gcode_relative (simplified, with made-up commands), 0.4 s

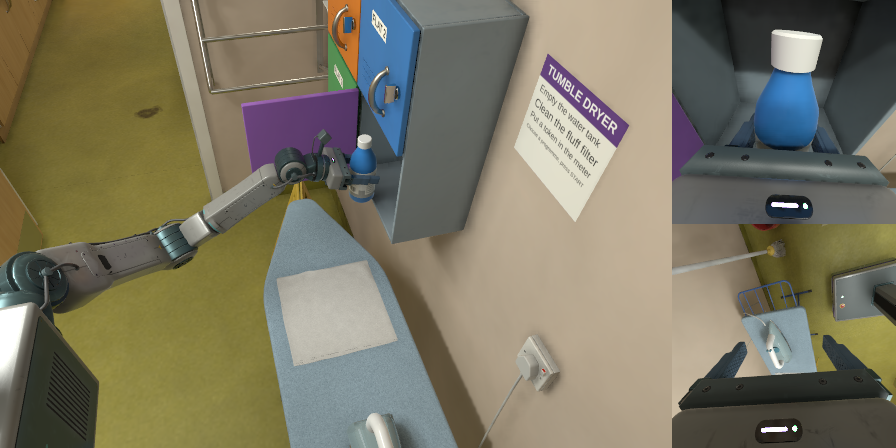R 445 -382 1277, 26 18 -95, -96 19 -22, 110. L 784 535 1242, 97 -1 -26, -1 -100 0, 65. Camera 458 -333 2043, 18 65 -74, 97 -25 1

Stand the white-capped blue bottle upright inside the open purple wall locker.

T1 G91 G1 X0.7 Y0.0 Z-0.2
T2 G91 G1 X78.7 Y-0.9 Z-10.0 A0.0 B0.0 C0.0 S59.0
